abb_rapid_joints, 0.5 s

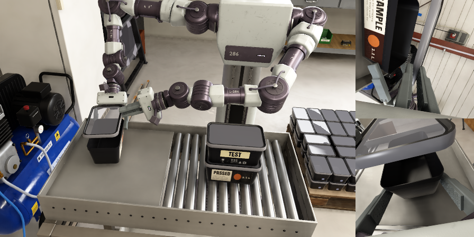R joints 45 102 -106 115 29 0 -105, 406 -491 50, 85 18 -50, 21 -98 0, 102. L joints 64 -18 -90 73 -12 -19 -23, 427 -441 131, 19 -93 -31, 6 -30 95, 10. Torso joints 874. Camera 1259 -102 736, -80 -13 -58, -16 99 1
T_ROB_R: MoveAbsJ [45.3,101.7,-105.7,114.7,28.5,0.1,-105.3], vmax, fine, tool0;
T_ROB_R: g_MoveTo 101.5;
T_ROB_L: MoveAbsJ [63.5,-17.7,-89.5,73.4,-11.6,-19.1,-22.8], vmax, fine, tool0;
T_ROB_L: g_MoveTo 9.9;
Set_torso [874.4];

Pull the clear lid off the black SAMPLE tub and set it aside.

T_ROB_R: MoveAbsJ [45.7,102.6,-104.3,114.6,27.0,-0.1,-104.0], vmax, fine, tool0;
T_ROB_R: g_MoveTo 64.0;
T_ROB_L: MoveAbsJ [63.8,-15.8,-88.5,77.6,-13.4,-24.8,-20.6], vmax, fine, tool0;
T_ROB_L: g_MoveTo 0.0;
